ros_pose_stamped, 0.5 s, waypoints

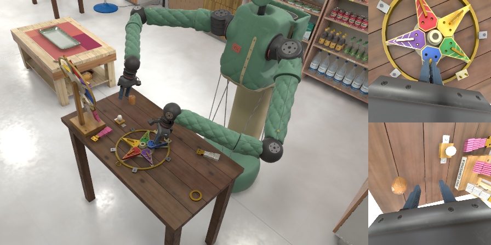R 743 -352 107, 29 -5 -96, 93 26 27, 47. L 797 9 54, 28 -19 -94, -56 -83 0, 4. Base. Camera 1505 829 1159, -55 -50 -66, -72 69 8
right_pose: {position: {x: 0.7429, y: -0.3524, z: 0.1072}, orientation: {x: 0.605, y: 0.782, z: 0.071, w: 0.132}}
right_gripper: {position: 0.0470}
left_pose: {position: {x: 0.7965, y: 0.0086, z: 0.0540}, orientation: {x: 0.941, y: -0.289, z: 0.166, w: 0.052}}
left_gripper: {position: 0.0044}
base: {forward: 0.0000, left: 0.0000, turn_left: 0.000}

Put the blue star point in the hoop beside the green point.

right_pose: {position: {x: 0.7428, y: -0.3523, z: 0.1073}, orientation: {x: 0.605, y: 0.782, z: 0.071, w: 0.132}}
left_pose: {position: {x: 0.7963, y: 0.0090, z: 0.0377}, orientation: {x: 0.941, y: -0.289, z: 0.169, w: 0.052}}
left_gripper: {position: 0.0004}
